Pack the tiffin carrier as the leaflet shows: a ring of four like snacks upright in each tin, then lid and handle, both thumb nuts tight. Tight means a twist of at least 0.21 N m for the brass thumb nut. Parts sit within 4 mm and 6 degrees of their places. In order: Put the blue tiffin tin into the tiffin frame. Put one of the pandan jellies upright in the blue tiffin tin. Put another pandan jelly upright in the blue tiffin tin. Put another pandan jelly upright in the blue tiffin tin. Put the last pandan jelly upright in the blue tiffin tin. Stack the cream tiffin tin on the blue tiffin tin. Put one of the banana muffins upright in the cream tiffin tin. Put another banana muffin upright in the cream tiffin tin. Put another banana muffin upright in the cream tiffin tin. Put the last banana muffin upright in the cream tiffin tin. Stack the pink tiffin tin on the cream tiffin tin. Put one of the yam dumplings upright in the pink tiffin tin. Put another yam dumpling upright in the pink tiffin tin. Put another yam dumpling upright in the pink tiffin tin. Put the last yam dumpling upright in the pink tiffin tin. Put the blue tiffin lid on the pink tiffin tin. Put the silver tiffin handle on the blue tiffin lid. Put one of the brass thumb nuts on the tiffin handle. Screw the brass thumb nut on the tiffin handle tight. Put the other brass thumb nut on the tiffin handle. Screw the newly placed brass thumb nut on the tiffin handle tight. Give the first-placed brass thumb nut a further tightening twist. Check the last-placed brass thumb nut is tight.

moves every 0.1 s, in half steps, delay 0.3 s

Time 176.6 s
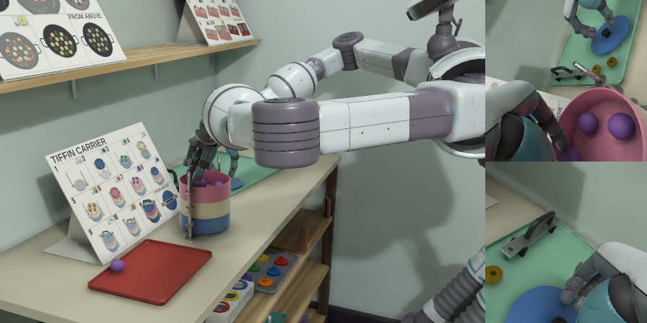C517 R481645695500600500408500540051t521522653i530593655m506593655e596546742 L464622603468594488534499406014t522466653i523418655m509445579e517556475

L498524499
L500530500
L500528500t501494499i501507499
L500516500t500498500i500502500
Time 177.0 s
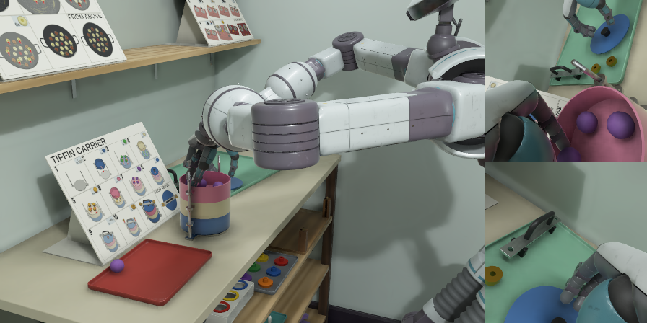C517 R481645695500600500408500540051t521522653i530593655m506593655e596546742 L464624603468594488534499406014t522466653i523418655m509445579e517557475

Lt500501500i500499500
hold
Lt500501500i500499500
Li500499500
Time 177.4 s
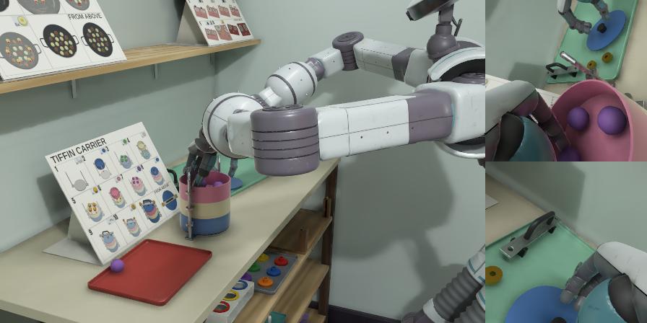C517 R481645695500600500408500540051t521522653i530593655m506593655e596546742 L464628603468594488534499406015t521467653i523418655m509445579e517560476

Lt500503500i499497500
Lt500504500i499496500
hold
Lm500501506
Lm500502509
Lm500502509
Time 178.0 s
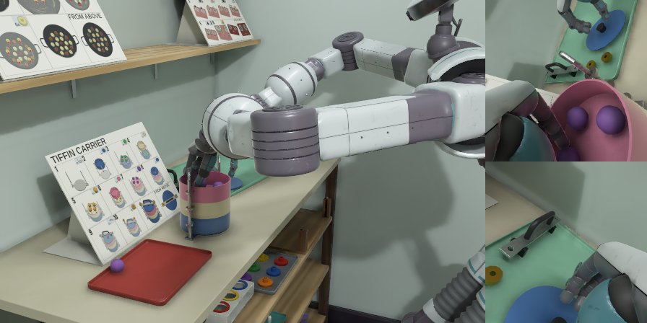C517 R481645695500600500408500540051t521522653i530593655m506593655e596546742 L464628603468594488534499406019t521469653i522414655m509445579e517560475

Lm500500507
Lm500500503
Lm500499503
hold
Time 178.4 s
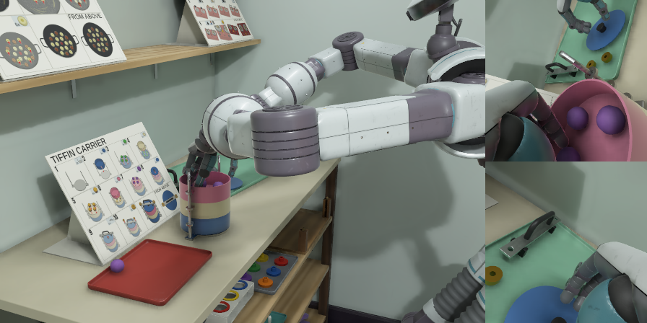C517 R481645695500600500408500540051t521522653i530593655m506593655e596546742 L464628603468594488534499406022t521471653i522412655m509447586e517560475

hold
L500478500m499499501
L500454500502498501500t500501500e501474496
L500436500502490501500t500503500i500498499
L499432497503482499500m500500501
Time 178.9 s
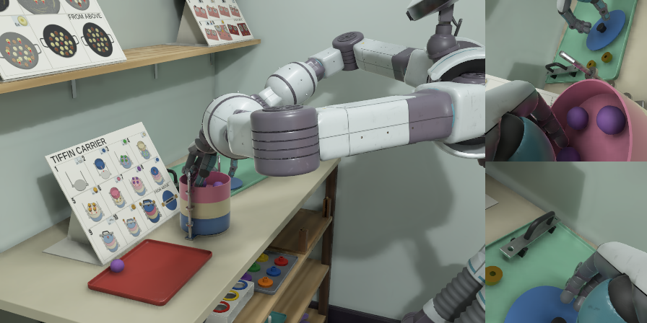C517 R481645695500600500408500540051t521522653i530593655m506593655e596546742 L464628603469594488534499406022t521472653i522412655m509446592e517560475

L496434494503472499500i500498500
L491436490503466499500
L486444480503462499500e497472507
L480452469503462499500e501474496
